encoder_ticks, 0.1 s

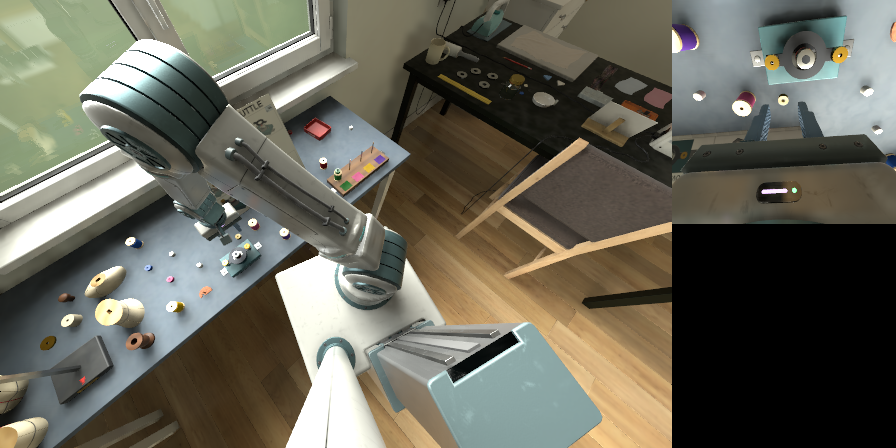R joints -50 37 -5 118 3 21 26, 387 316 79, 7 2 -100, -29 96 0, 38. Torso joints 535. Base. Camera -21 125 764, 39 -18 -90, -42 -91 0
1483,2474,1986,3391,2082,2287,2339,38,535,0,0,2048

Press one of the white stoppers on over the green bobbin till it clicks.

1429,2513,1989,3313,2095,2337,2386,38,535,0,0,2048
